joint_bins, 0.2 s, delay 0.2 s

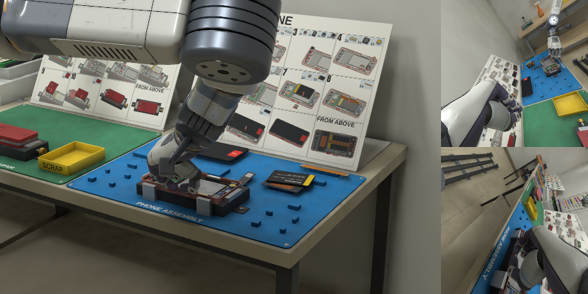R joints 58 91 -94 116 110 -19 -86, 415 -364 37, 41 -10 -90, 25 97 0, 0, tips 17 37 106, 19 57 108, 6 44 74, -10 40 66, -22 39 60. L joints 79 8 -47 41 -86 86 121, 676 9 265, -5 -20 -98, -3 98 -20, 0, tips 14 -39 123, 21 -48 125, 4 -49 124, -12 -51 122, -28 -53 110. Torso joints 726. Base. Camera -652 -806 561, 88 31 -36, 32 -95 -1

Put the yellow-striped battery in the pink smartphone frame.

124 130 132 126 114 142 174 142 128 116 136 128 138 135 128 128 128 128 128 128 128 128 128 128 128 128 128 128 128 128 0 128 128 128 128 128 128 128 128 128 128 128 128 128 128 128 128 128 128 128
